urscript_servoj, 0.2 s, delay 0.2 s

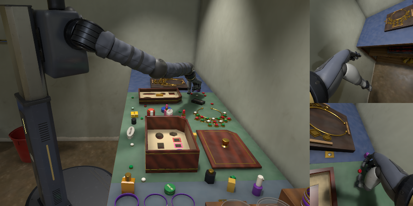R joints 59 21 -56 41 53 -42 3, 755 -235 789, 5 1 -100, 98 20 5, 15, tips 17 26 107, 17 68 108, 6 44 74, -10 40 66, -21 39 59. L joints -5 66 38 129 72 -96 23, 397 414 1063, 0 0 -100, -100 0 0, 96, tips 15 12 123, 21 -106 124, 4 -106 125, -13 -107 122, -28 -104 102. Torso joints 686. Base. Camera -351 -1050 1290, 63 67 -39, 73 -68 2
servoj([1.0348, 0.3686, -0.9809, 0.7125, 0.9307, -0.7269, 0.0563]) # right
rq_move(215) # right
set_thumb([0.017, 0.026, 0.107]) # right
set_index([0.017, 0.068, 0.108]) # right
set_middle([0.006, 0.044, 0.074]) # right
set_ring([-0.010, 0.040, 0.066]) # right
set_little([-0.021, 0.039, 0.059]) # right
servoj([-0.0873, 1.1464, 0.6573, 2.2598, 1.2539, -1.6756, 0.3978]) # left
rq_move(0) # left
set_thumb([0.015, 0.012, 0.123]) # left
set_index([0.021, -0.106, 0.124]) # left
set_middle([0.004, -0.106, 0.125]) # left
set_ring([-0.013, -0.107, 0.122]) # left
set_little([-0.028, -0.104, 0.102]) # left
set_torso([0.686])
set_base([0.000, 0.000, 0.0000])

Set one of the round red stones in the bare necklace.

servoj([1.0240, 0.3209, -1.0129, 0.6871, 0.6667, -0.7414, 0.4749]) # right
rq_move(238) # right
set_thumb([0.017, 0.030, 0.107]) # right
set_index([0.018, 0.060, 0.108]) # right
set_little([-0.021, 0.038, 0.059]) # right
servoj([-0.0851, 1.1511, 0.6508, 2.2589, 1.2538, -1.6722, 0.4017]) # left
set_base([0.000, 0.000, 0.0003])
